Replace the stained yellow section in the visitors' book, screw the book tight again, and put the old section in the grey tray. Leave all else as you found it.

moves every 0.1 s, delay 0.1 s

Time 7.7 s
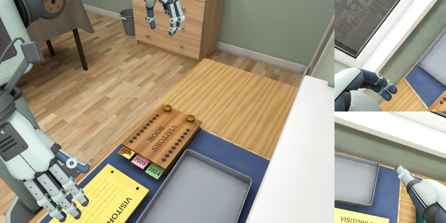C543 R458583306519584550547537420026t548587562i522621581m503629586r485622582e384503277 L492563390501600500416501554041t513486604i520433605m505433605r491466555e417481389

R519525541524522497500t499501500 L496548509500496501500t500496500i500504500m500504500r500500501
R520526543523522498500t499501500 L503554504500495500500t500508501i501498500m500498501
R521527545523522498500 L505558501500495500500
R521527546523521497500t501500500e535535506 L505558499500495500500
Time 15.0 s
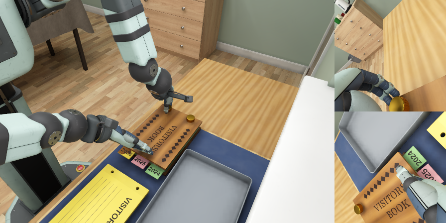C543 R483617356569503572522594475025t547587562i522621581m504628587r485621582e413553280 L499634396500600500466501406027t511481604i520440605m505441605r491464547e465521371

Rm497507488 L500500500499556500500i500499500m500498500r500501503
Rm497507488 L500500500499553500500t501501501r500501504
Rm497507487 L500499500499545499500r500501504e507499509
L500499499499539499500r500501505e510499514
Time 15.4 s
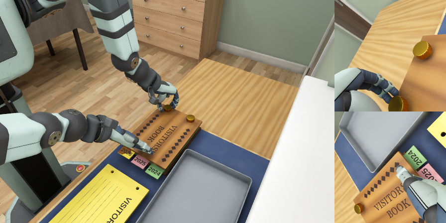C543 R483617356569503572522594475025t547587562i522621581m504629586r485621582e413553280 L499634396500600500409500458032t512483604i520438605m505439605r491465550e465520371

Rm497506488 L500499499499536500500r500501504
Rm497509485 L500499499499533500500r500501503
Rm497507490 L500499500500530500500e520496541
Rm497507492 L500499500500530500500r500500501
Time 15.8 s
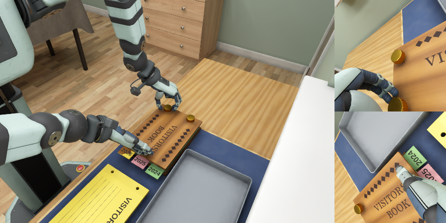C543 R483617356569503572522594475025t547587562i522621581m504629582r485621582e413553280 L499634396500600500400500508032t512484605i520438605m505439605r491466555e472518386

L500499498499526499500
Rm497506493 L500499498499515499500
Rm497506493 L499499499
hold
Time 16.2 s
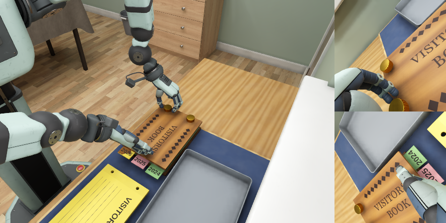C543 R483617357569503572522594474025t547587562i522621581m504629583r485621582e413553280 L499634396500600500407500536032t512484605i520438605m505439605r491466555e477519396

Rm497506493
Rm497506493
Rm497506493 Lt501498500i500501500m500501500
Rm497506493 L499500502t501495500i500504500m500504500
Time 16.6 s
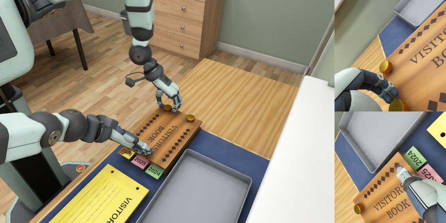C543 R483617356569503572522594474025t547587562i522621581m504629584r485621582e413552280 L499634396500600500407500536032t512483605i520438605m505439605r491466555e477519397

Rm497506494 L498500504t500494500i500505500m500505500
L498500503t500495500i500505500m500505500
Rm497506492 L498500501500499500500t500498500i500502500m500502500
Rm497506492 Lt500496499m500502499
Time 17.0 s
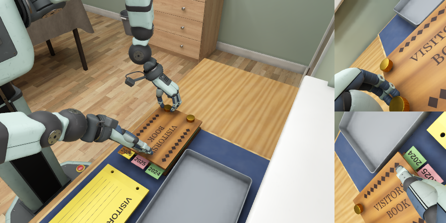C543 R483616356569504572522594474026t547587562i522621581m504629586r485621582e413552280 L499634396500600500407500536023t513478605i520442605m505443606r491466555e477519398

L498500501500499500500t501491498i499504499m500504499r500500498
L498500501500490500500t501488497i499506499m500506498e496498489
L498500501501478501500t501490497i499506498r500500497
Rm496505493 L498500501501472501500t501489497i499508498m500507498
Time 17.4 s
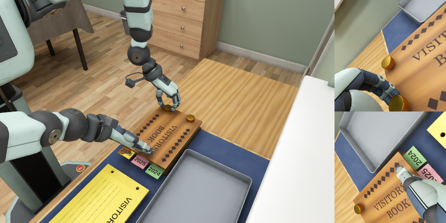C543 R483616356569504572522594474026t547587562i522621581m504629585r485621582e413552280 L499635397500600499402500521020t513475604i520442605m505443605r491466553e475518392

L498500501501470500500t501490497i499509498r500500498
L499500501501467500500r500500498
L499500502501464500500r500500498
Rm497505493 L499500502501462500500
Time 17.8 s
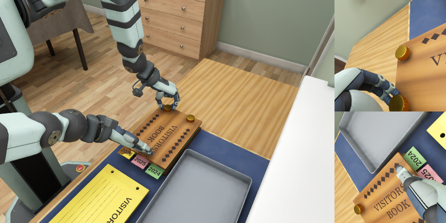C543 R483617356569504572522594474025t547587562i522621581m503629586r485621582e413552280 L499634396500600500403500474020t513476604i521443605m505444605r491466551e466520374

L499500502501455500500r500499498
Rm497505492 L499500502501448500500
Rm497506491 L499500502501444499500
L499500502501443500500t500487496i498506498m500504498r500499498
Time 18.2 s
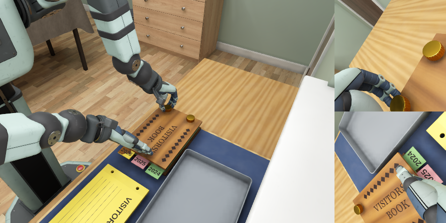C543 R483617356569503572522594474025t547587562i522621581m503628586r485621582e413552280 L499634396501600500454500411020t513478604i521444605m505446605r491465549e464521370

Rm497507491 L500500501500442500500
L500500501500443500500
L499499502500443500500
L499499502500445501500t503487497i499505499m500503499r500499500
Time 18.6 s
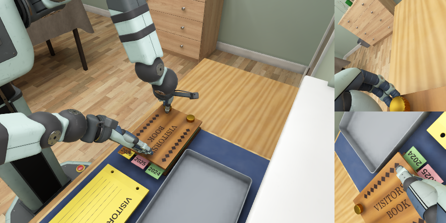C543 R483616356569503572522594474025t547587562i522621581m503629585r485621582e413552280 L499634396501600500526500403020t511478604i520444605m505446604r491464547e472525379

Rm498505493 L500499502500464501500
L499499502500486501500
Lt504486497
Rm497506492 L499500502500500500500
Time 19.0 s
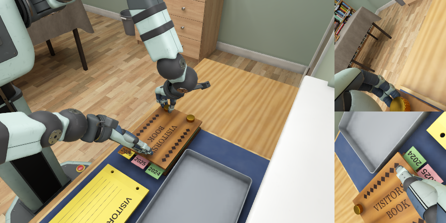C543 R483617356569504572522594474025t547587562i522621581m504628585r485621582e413552280 L499634396500600500556500417020t511478604i520444605m505446605r491464547e476528385

Rm497507492 Lt503489497i500504499m500502499
L499500502500501500500t501496499i500501500m500501500
Rm497506493 L500500501500504500500t499500500i500499500m500499500
L500500500500522500500t500501500
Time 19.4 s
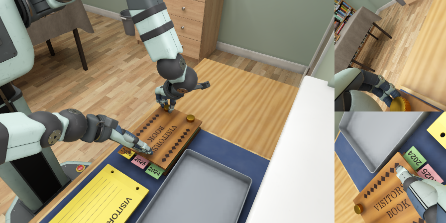C543 R483616356569503572522594474026t547587562i522621581m504629585r485621582e413552280 L499634396500600501554501416022t511479604i520444605m505445605r491464547e476528384

Rm497506492 L499500500499544500500i500499500m500499500
Rm497505493 L498500499499555500500t500501500i500499500m500499500
L498499499500557500500t500502500i500497500m500497500
Rm497505493 L499499500500556500500t500504500i500496500m500496500
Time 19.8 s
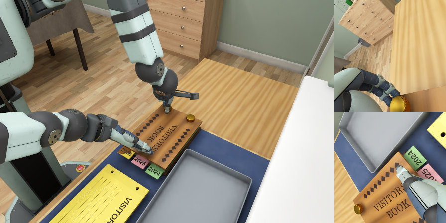C543 R483616356569503572522594474026t547587562i522621581m504629586r485621582e413552280 L498634396500600501485501401026t511481605i520442605m505443605r491464547e467523373

L499500501499556500500t500503500
L499500502499556500500m500498500
L499500502499556500500t501500500m500498500r500501504
Rm497506492 L500499501499549500500r500502505
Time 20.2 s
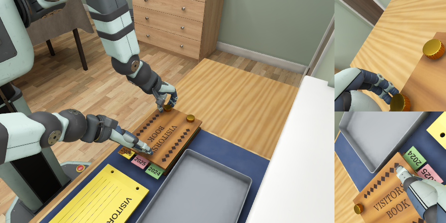C543 R483617356569503572522594474025t547587562i522621581m504629586r485621582e413552280 L498634396500600501417500445032t511484605i520439605m505440605r491464548e463521369

L501499500499541499500r500502505e512499516
L501500500499537500500e516497525
L500500500499535500500
L500499500499532500500
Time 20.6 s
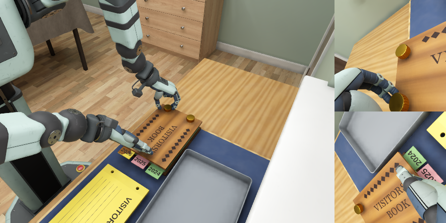C543 R483617356569503572522594474025t547587562i522621581m504629586r485621582e413552280 L498635397500600500400500498032t512483605i520438605m505439605r491466553e470519380

Rm496505492 L500499500499530500500e521498547
L501499499499528500500
Rm496506491 L501499499499519499500
hold
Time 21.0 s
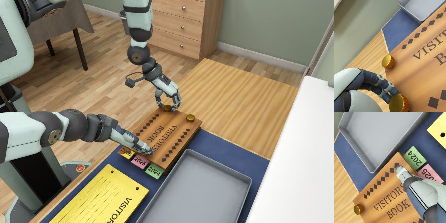C543 R483617356569504572522594474025t547587562i522621581m504629585r485621582e413552280 L499634397500600500406500535032t512483605i520438605m505439605r491466553e477519397

Rm496506491 L499499499500502500500r500500502
hold
Rm496507491 Lt501498500i500501500m500501500r500500502
Rm497508489 L499500499t501494500i500505500m500504500
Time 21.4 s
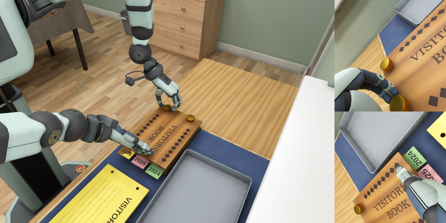C543 R483617356569504572522594474025t547587562i522621581m503629584r485621582e413552280 L499634397500600500407500536031t512483605i520439605m505439605r491466555e477519398

Rm497507490 L498500499
Rm497506492 Lt500495500i500505500m500504500
Rm497505494 L498499499500499500500t500499500i500501500m500502500
Rm496507491 Lt500497499i499502499
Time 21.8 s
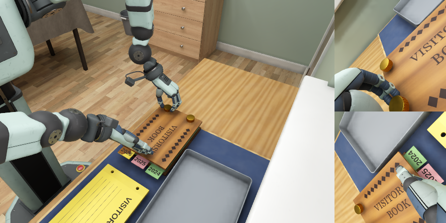C543 R483616356569504572522594474026t547587562i522621581m504629585r485621582e413552280 L499634397500600499407500536023t513478605i520442606m505442605r491466555e477519398

Rm496506493 L498500500500498500500t501492498i499505499m500503499r500500498
Rm496505494 L498500500500489500500t501488497i499507499m500505498e495497488
L498500500501478501500t501494498i500505499m500504498r500500498
Rm496505493 L498500500501473501500t501494498r500500498
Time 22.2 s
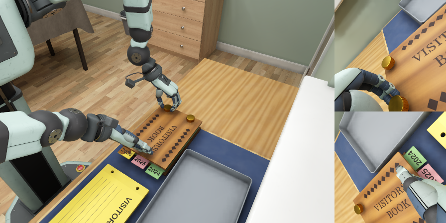C543 R483616356569504572522594474026t547587562i522621581m504629586r485621582e413552280 L499635396500600499402500520021t512476604i520442606m505442605r491466553e475518392

Rm496506492 L498500500501470500500t501493498i499506498m500505498r500500498e485503462
L498500500501466500500t501491497i498507498m500506498r500500498e486504469
Rm497505492 L498499500501462500500t502491498r500500498
Rm497506492 L498499500501457499500r500500498
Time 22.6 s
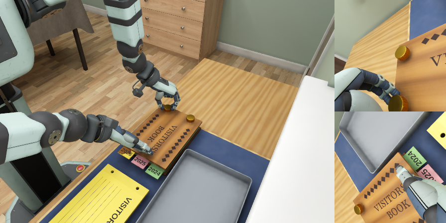C543 R483617356569504572522594474025t547587562i522621581m503629586r485621582e413552280 L499634396499600499404499472020t512475604i520442605m505442604r491466551e468519377

L498500499501451499500r500499498
L499500499501445500500t501491498m500505499r500499498
L499499499501443500500
Rm497505493 L499499499501443500500
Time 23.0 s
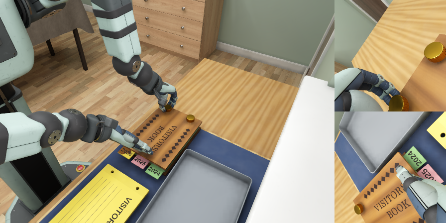C543 R483616356569503572522594474026t547587562i522621581m503629586r485621582e413552280 L499634395501600500451500413021t513476604i520442605m505443605r491465549e466521373

L500500499501443500500r500499498
L500500499500443501500
Rm497506491 L500499499500443501500
L500499499500450500500
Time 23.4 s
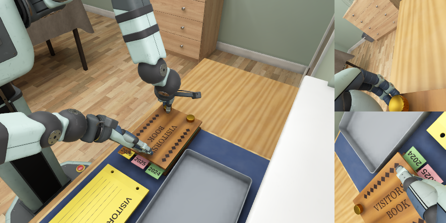C543 R483617356569504572522594474025t547587562i522621581m504629586r485621582e413552280 L499634395500600500533500406021t513476604i520442605m505443605r491464547e474527382

L500499499500471500500t501492498
Rm497505493
Lt501493498i499506499m500504499
Lt501495499i500505499m500503499
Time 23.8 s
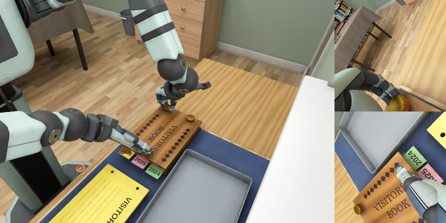C543 R483617356569504572522594474025t547587562i522621581m504629585r485621582e413552280 L499634395500600500556500417021t513476604i520441605m505443605r491464547e477529386

Lt501496499i500504499m500502499
Lt500499500i500501500m500501500
L499500499500508500500t500501500i499500500m500500499
L498500500500529500500i499500500m500499500
L497500501500548500500t500501500i499499500
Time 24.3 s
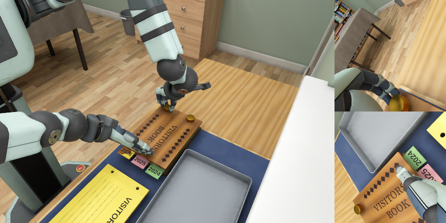C543 R483617356569504572522594474025t547587562i522621581m504629585r485621582e413552280 L499634395500600500547500412023t513477604i520440606m505441605r491464547e475527383

L497499501500555500500t500501500m500499500
Rm496505494 L498499501500556500500t500503500i500497500m500497500
L499499502499557500500i500497499
L499500503499557500500m500499500
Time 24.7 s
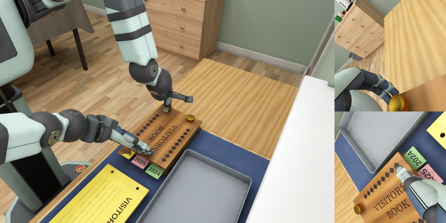C543 R483617356569503572522594474025t547587562i522621581m504628585r485621582e413552280 L498634395500600500459500409028t513479604i520438605m505439605r491464547e467521373

L499500502499556499500t500503500i500501500r500501504
L499499501499553499500
L500499501499545499500r500500505
L501500501499538500500r500501504e511498517
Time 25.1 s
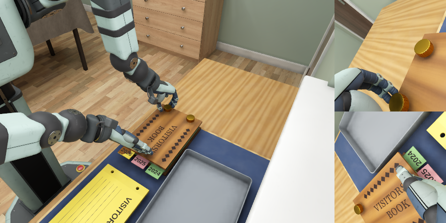C543 R483617356569503572522594474025t547587562i522621581m504629586r485621582e413552280 L498634396500600500410500457031t512482604i520438605m505439605r491465550e467520375

L500500500499534500500t500501500r500501504
L500499500499532500500
Rm497505494 L500499500500531500500
L501499500500530500500
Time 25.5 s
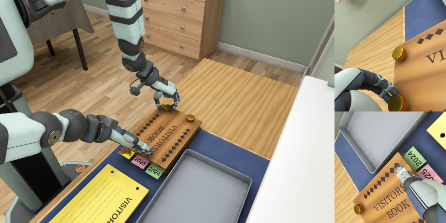C543 R483617356569504572522594474025t547587562i522621581m503628586r485621582e413552280 L498635397499600500400500505031t512482604i520438605m505439605r491466554e474518390

L501499499499527499500
L500499499499518499500
Rm496505493
Lm500499500
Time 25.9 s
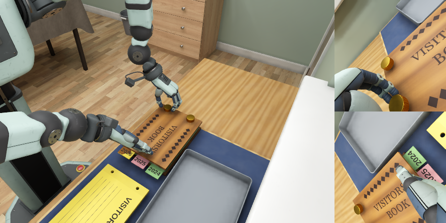C543 R483617356569504572522594474025t547587562i522621581m504629586r485621582e413552280 L499634397500600500407500536031t512483604i520438605m505439605r491466555e478518403

Lr500500501
hold
hold
Lt500497500i500504500m500503500
L500499501t500496500i500505500m500505500
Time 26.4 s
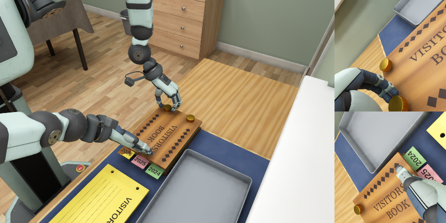C543 R483617356569504572522594474025t547587562i522621581m504629586r485621582e413552280 L499634397500600500407500536031t512482604i520439605m505438605r491466556e478518403

Li500505500
Rm497506492 L499500500500499500500t500497500i500500499m500505500
L499500500t500497500i500499499
L499500500500497500500t500499500i500501500m500501500
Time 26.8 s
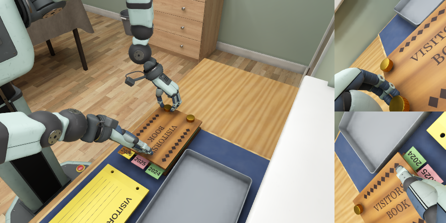C543 R483617356569504572522594474025t547587562i522621581m504629586r485621582e413552280 L499634397500600500406500535024t513478604i520441605m505443605r491466556e478518403

L498500500500488500500t500497499i500504500m500502499r500500499e496498485
L497500500501478501500t501492498i499506499m500504498r500500497
L497500500501472501500t501490497i499507498m500507497
L498500500501470500500r500500498
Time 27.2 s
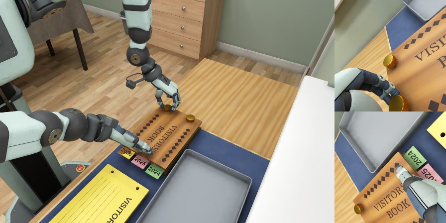C543 R483616356569504572522594474026t547587562i522621581m504629585r485621582e413552280 L499635397499600500401499514021t512476604i520442605m505443605r491466554e474517391

L498499500501467500500i499507499r500500498
L498499500501464500500r500500498
L498499500501462499500r500500498
L498500500501455500500i499507498r500500498
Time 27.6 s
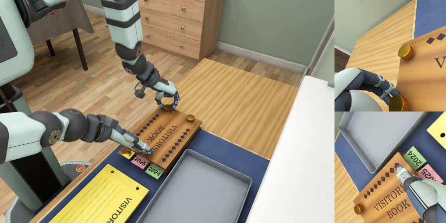C543 R483616356569504572522594474025t547587562i522621581m504629586r485621582e413552280 L499634396500600499406500465020t512476603i520442605m505443605r491466551e467520375

L499500499501447500500
L499499499501443500500t502491498r500499498
L500499499501443500500
L500499499501443500500
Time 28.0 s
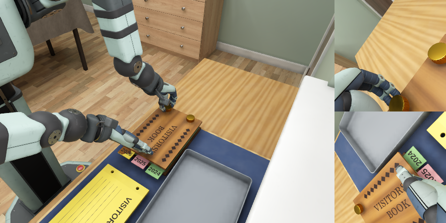C543 R483616356569504572522594474025t547587562i522621581m504629586r485621582e413552280 L499634396501600500457500410020t512477604i520443605m505444605r491465549e467522374

L500499499501443500500m500505499r500499498
L501499499500443500500
L501499499500447500500
L500499499500467500500
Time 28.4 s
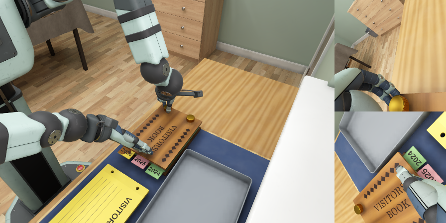C543 R483617356569504572522594474025t547587562i522621581m504629586r485621582e413552280 L499634395500600500538500408020t512476604i520443605m505443605r491464547e476528384

L500499500500488500500
Rm496506492
Lt503493498i499505499m500505498
Rm496506491 Lt502496499i499503499m500503499
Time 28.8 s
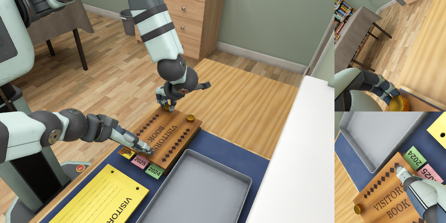C543 R483616356569504572522594474026t547587562i522621581m504629586r485621582e413552280 L499634395500600501556500417020t512476604i520443605m505443605r491464547e477529386

Rm496505492 Lt500499500i500501500m500501500
Rm496504494 L500499499500505500500t499500500i500500499m500499500
Rm496503496 L499500500500524500500i500499500
Rm496506491 L498500500499545500500t500501500
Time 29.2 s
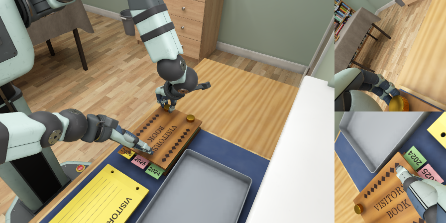C543 R483617356569504572522594474025t547587562i522621581m504628587r485621582e413552280 L499634395500600500550500413023t512477604i521441605m505442606r491464547e476528383

Rm496506490 L497499501500555500500i500499500m500499500
Rm496507489 L497499501500557500500t500503500i500497500m500497500
Rm497506489 L498499502500556500500
Rm497506489 L498500502499556500500t501503500i500499500r500501502
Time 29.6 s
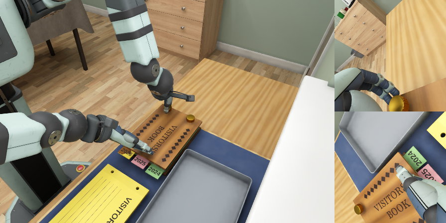C543 R483617356569503572522594474025t547587562i522621581m503628587r485621582e413553280 L498634395500600500472500404027t511479604i521439605m505440606r491464547e467522374

Rm497506489 L499500502499557500500r500501504
Rm497506489 L500500501499554500500t501502500r500501504
Rm497506488 L500499501499547499500i499500500r500501505
L500499500499539499500r500501504e510498516
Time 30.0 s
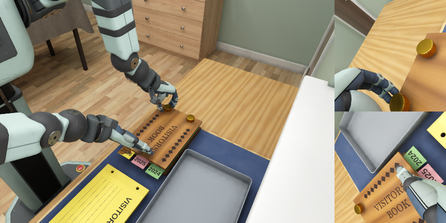C543 R483616356569503572522594474025t547587562i522621581m504629586r485621582e413552280 L498634396500600500408500460030t512482604i520438605m505439606r491466551e467520375

L500500500499535500500t500501501r500501504
Rm497508486 L500500500499533500500
Rm497506492 L500499501499531499500e519495544
L500499500500529499500
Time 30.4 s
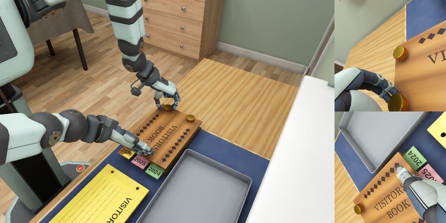C543 R483617356569503572522594475025t547587562i522621581m503628582r485621582e413553280 L498635397500600500400500503032t512483605i520438605m505439606r491467555e474518389

Rm497506494 L500499499500529500500
Rm497506494 L501498499499520500500
Rm497506494 L500498499499509499500
Rm497506494
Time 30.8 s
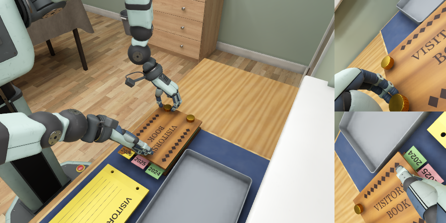C543 R483617356569504572522594474025t547587562i522621581m504629583r485621582e413552280 L499634397500600499406500535032t512483605i520438605m505439606r491467555e478518402

Rm496505494
Rm496505494 L499500499
hold
Rm497508490
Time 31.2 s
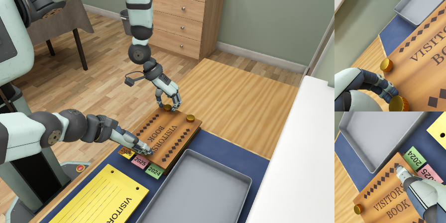C543 R483617356569504572522594474025t547587562i522621581m503629584r485621582e413552280 L499634397501600499407501536032t512483605i520438605m505439606r491467555e478518402

Rm497507491 L499500500
Rm497507492
Rm497504495
Rm497505494
Rm497504495
Lt500496500i500502501m500504500
